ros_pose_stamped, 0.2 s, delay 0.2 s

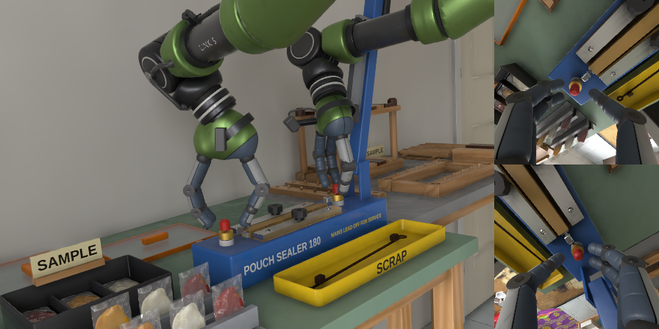R 460 -121 97, 5 -7 -100, 88 -46 8, 35, tips 0 -27 145, 12 25 147, -12 26 146. L 458 131 97, 6 5 -100, -76 -65 -8, 35, tips 0 27 145, 12 -26 146, -12 -26 147. Base. Camera -113 570 292, 75 -64 -17, -66 -75 -9
right_pose: {position: {x: 0.4601, y: -0.1205, z: 0.0967}, orientation: {x: 0.855, y: 0.516, z: 0.006, w: 0.042}}
right_gripper: {position: 0.0351}
right_thumb: {thumb_x: 0.0000, thumb_y: -0.0265, thumb_z: 0.1452}
right_index: {index_x: 0.0115, index_y: 0.0254, index_z: 0.1466}
right_middle: {middle_x: -0.0115, middle_y: 0.0260, middle_z: 0.1464}
left_pose: {position: {x: 0.4584, y: 0.1307, z: 0.0968}, orientation: {x: -0.907, y: 0.419, z: -0.016, w: 0.036}}
left_gripper: {position: 0.0354}
left_thumb: {thumb_x: 0.0000, thumb_y: 0.0266, thumb_z: 0.1454}
left_index: {index_x: 0.0115, index_y: -0.0261, index_z: 0.1462}
left_middle: {middle_x: -0.0115, middle_y: -0.0256, middle_z: 0.1467}
base: {forward: 0.0000, left: 0.0000, turn_left: 0.000}

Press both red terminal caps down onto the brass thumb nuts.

right_pose: {position: {x: 0.4551, y: -0.1204, z: 0.1209}, orientation: {x: 0.852, y: 0.518, z: 0.039, w: 0.061}}
right_gripper: {position: 0.0356}
right_thumb: {thumb_x: 0.0000, thumb_y: -0.0265, thumb_z: 0.1451}
right_index: {index_x: 0.0115, index_y: 0.0263, index_z: 0.1465}
right_middle: {middle_x: -0.0115, middle_y: 0.0264, middle_z: 0.1463}
left_pose: {position: {x: 0.4532, y: 0.1319, z: 0.1209}, orientation: {x: -0.904, y: 0.425, z: -0.024, w: 0.039}}
left_gripper: {position: 0.0360}
left_thumb: {thumb_x: 0.0000, thumb_y: 0.0266, thumb_z: 0.1453}
left_index: {index_x: 0.0115, index_y: -0.0262, index_z: 0.1467}
left_middle: {middle_x: -0.0115, middle_y: -0.0262, middle_z: 0.1466}
base: {forward: 0.0000, left: -0.0002, turn_left: 0.000}
